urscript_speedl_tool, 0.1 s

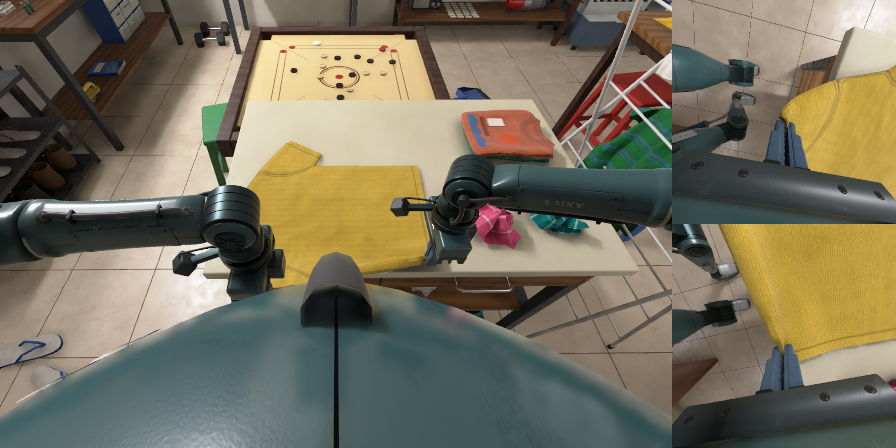R 186 530 291, 0 100 -3, -1 3 100, 3. L -122 501 211, 0 100 -1, -1 1 100, 3. Base. Head 0 55. Camera 1353, 0 82 57, 100 0 0

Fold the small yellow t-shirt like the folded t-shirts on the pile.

speedl(in_tool([0.000, 0.027, -0.033, 0.27, 0.01, 0.00]), a=5) # right
rq_move(255) # right
speedl(in_tool([0.001, 0.079, -0.096, 0.10, -0.02, 0.00]), a=5) # left
rq_move(255) # left
set_base([0.000, 0.000, 0.00])
set_head([0.00, 0.00])
